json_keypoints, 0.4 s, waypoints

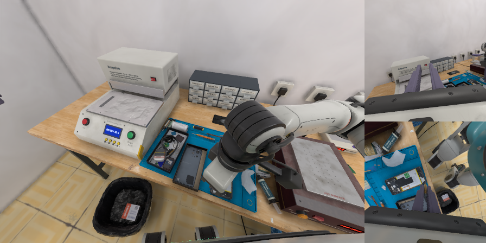R 263 -119 94, 1 0 -100, -63 78 0, 9. L 377 345 354, 73 -68 1, -68 -73 0, 24. Base. Head -5 46. Camera 150 -7 487, 70 -6 -72, -9 -100 0
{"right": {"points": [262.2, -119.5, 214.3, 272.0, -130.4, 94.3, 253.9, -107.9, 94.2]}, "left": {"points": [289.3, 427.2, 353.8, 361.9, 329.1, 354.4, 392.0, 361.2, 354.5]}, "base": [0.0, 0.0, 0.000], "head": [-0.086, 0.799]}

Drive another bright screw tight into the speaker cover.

{"right": {"points": [261.6, -120.6, 211.1, 270.4, -125.7, 91.1, 253.9, -114.3, 91.1]}, "left": {"points": [289.4, 426.9, 353.8, 361.9, 328.9, 354.4, 392.0, 361.0, 354.5]}}
